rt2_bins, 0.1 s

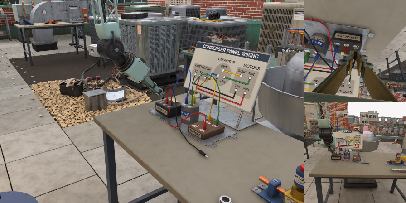R 813 -358 104, 71 -1 -70, 1 100 0, 10. Base. Camera 105 -1343 535, 52 77 -36, 83 -56 -1

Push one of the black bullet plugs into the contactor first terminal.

0 128 128 126 128 128 128 255 128 128 128
